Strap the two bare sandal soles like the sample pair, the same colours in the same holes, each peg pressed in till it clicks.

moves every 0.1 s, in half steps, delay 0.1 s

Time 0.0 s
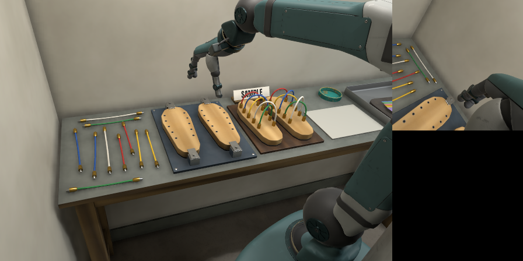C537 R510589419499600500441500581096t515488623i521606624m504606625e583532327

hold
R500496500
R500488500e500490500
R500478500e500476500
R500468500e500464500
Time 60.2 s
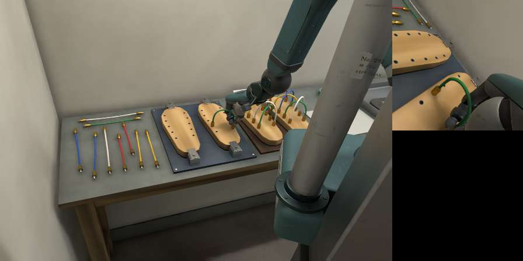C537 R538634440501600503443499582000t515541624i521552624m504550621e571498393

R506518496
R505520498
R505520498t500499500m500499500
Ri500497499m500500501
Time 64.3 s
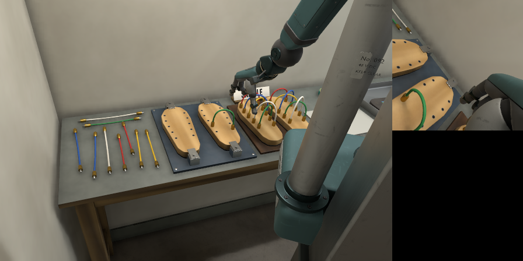C537 R543617444503600501449500586071t515488623i516605624m506543575e582488382

R422514498503478497500t500515499i500487501
R400516498503474497500t500511493i500487494
R396516497504474500500t500511486i499487487
R397516495504476500500t500511485i500487483
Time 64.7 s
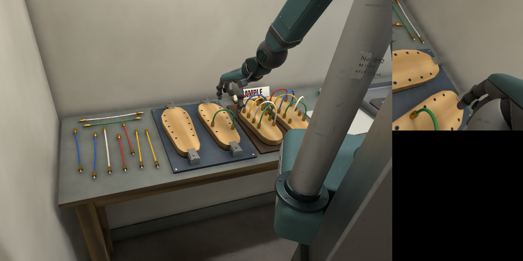C537 R530619445504600503438500579047t516505622i516590624m506543574e575492385

R397516495504476500500t501512489i501490488
R395518494504476500500t501511494i502490494
R395518494504478500500t500503498i500499498
R395516494504478500500t500504498i500497499m500500498
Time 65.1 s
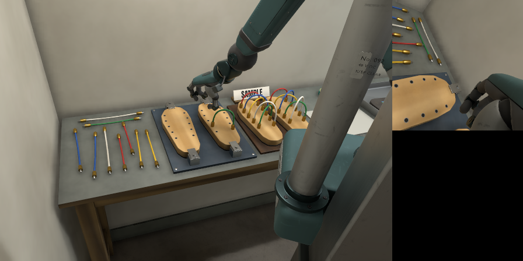C537 R510623445504600507425498567025t517520607i516575608m506543574e565498388

R397516495504480500500t500501500i500497500m500501500
R397516495504480500500
R398516493504482500500t500501500m500500501
R397516495506482500500
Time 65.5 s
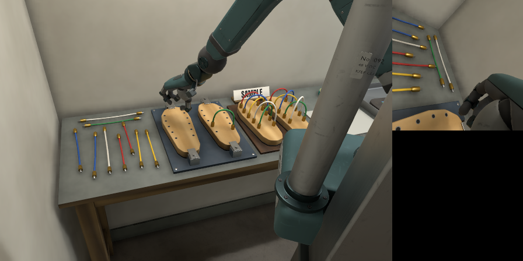C537 R489627444504599511416498555020t517523606i517571607m506544574e554506389

R399516495506482500500t500503499i500497499m500499498
R399518495504484500500t500499500i500499500m499500500
R399518495504484500500t500502499i500497499m500500499
R400516494506484502500t501500501i500501501m500500501
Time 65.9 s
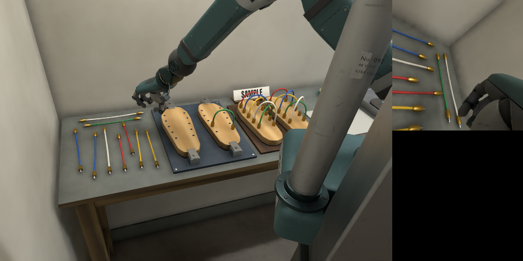C537 R468630444504599514410497544017t516524606i517568607m506543573e544516390

R400516494506484502500
R401516496506486502500
R405516496504486500500
R418520496504488500500
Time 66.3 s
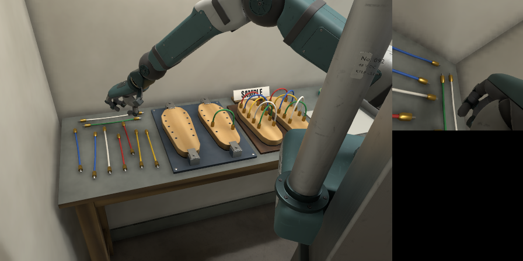C537 R447634444502598518406496533017t517525607i517569608m506543574e534530390

R433524496504492501500
R458532499503496503500
R479538498
R494528500
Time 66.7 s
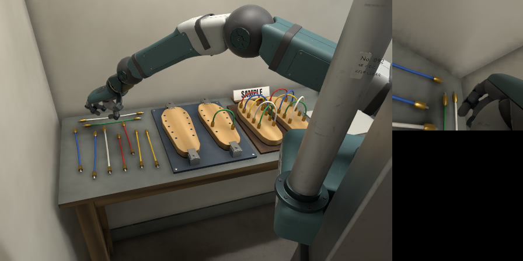C537 R433639443501598520404496527017t517524607i517569608m506543574e528545390

R500510500
hold
hold
hold
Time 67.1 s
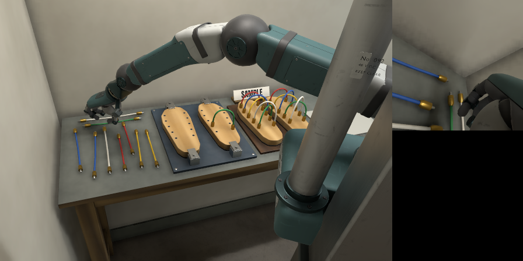C537 R432642443501598521404495527017t517524607i517569608m506543574e527548390

hold
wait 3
R500514500501498498500
R500530500
R500540500503498499500
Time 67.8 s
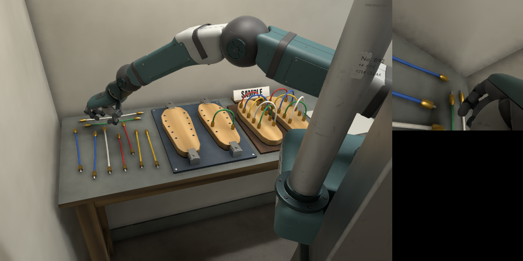C537 R432644443501598521404495526017t517524607i517569608m506543574e527549390

R500536500502498501500
R501530498
R501522498
R500512500
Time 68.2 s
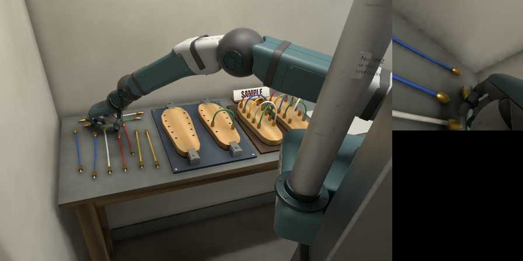C537 R432651443501598522403495525017t517524607i517569608m506543574e526555390

hold
hold
Rt500505500i500495500
hold
Ri500495500
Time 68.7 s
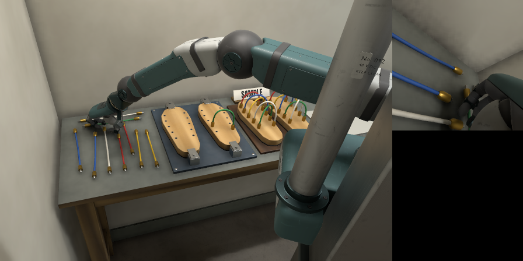C537 R432652443501598522403495525016t517525607i517569608m506543574e526556390

Ri501495500
Ri501495500
Rt500497500i501495500
Ri500495500
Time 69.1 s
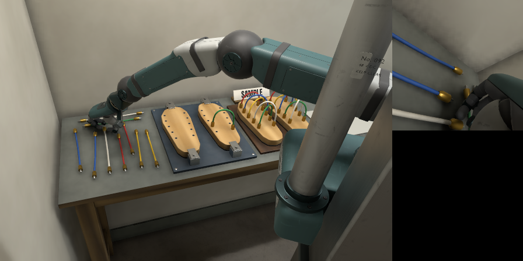C537 R432652443501598522403495525009t517529606i518562608m506543574e526556390

Ri500495500
Ri500495500
Ri501495500
Ri501495500
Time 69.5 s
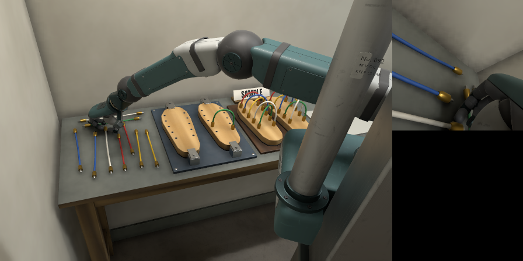C537 R432652443501598522403495525009t517527606i519557608m506543574e526556390

Ri500499500
Rt500503500i500499499m500500499
Rt500505499i500498498m500500497
Rt501506499i501497498
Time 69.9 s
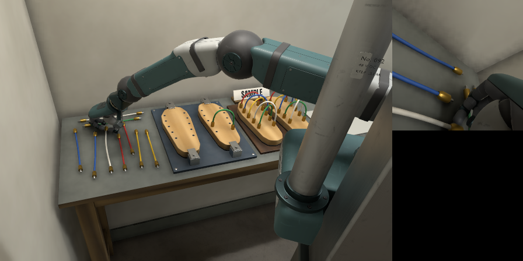C537 R432652443501598522403495525007t517527606i519554607m506543574e526556390

Rt501505499i501495498m500500497
Ri501494498m500500497
Rt500503499m500500497
Rm500500497
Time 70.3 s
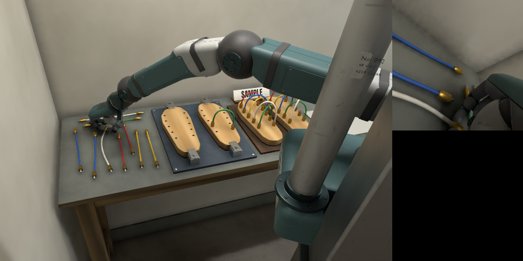C537 R432652443501598522403495525002t518531606i519554608m506543570e526556390

Rm500500497
R502496501
R501488503m500500497
R499482502t500501498i501495497m500500497
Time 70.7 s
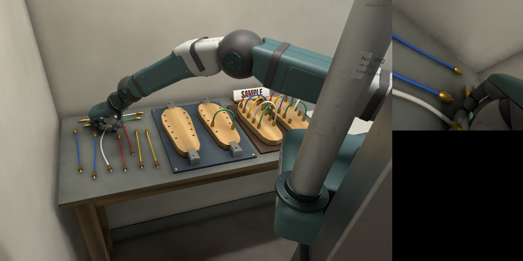C537 R432651443501598522403495525002t518532607i519554608m506544567e526556390

R502482501t499499499i500496498m500501498
R502490501m500501500
Rm500500502
R500498500i501497498
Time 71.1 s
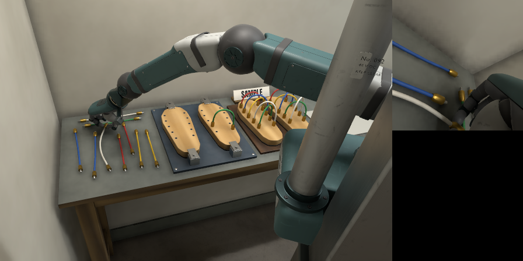C537 R432649443501598522403495525004t517530606i519553608m506544564e526553390

Rm500500502
R500494500t500502499i501496498
R500478500t500503498i501495497m500501499
R500456500m500501498
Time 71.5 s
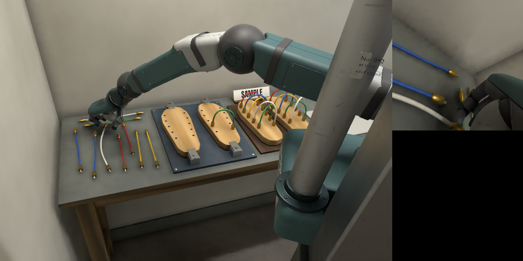C537 R432648443501598522403495525004t517530606i519553608m506544566e527553390

R500432500t500504499i501494497m500500497
R501416498m500500498
R503402499501498498500
R507398494502496494500
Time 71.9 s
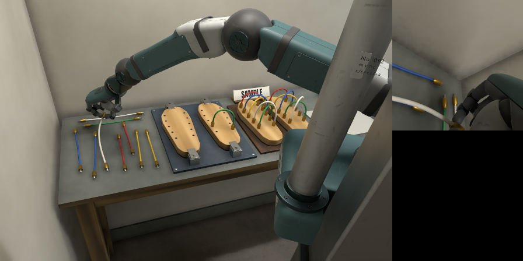C537 R432636443501598522403495525002t517532607i520553609m506545564e528544389

R517402485504488489500t500503497i501492495
R525414475507480481500t500502497i501493495
R531428469509474478500t500503497i501492495
R534442466509470476500t500504497i501491494
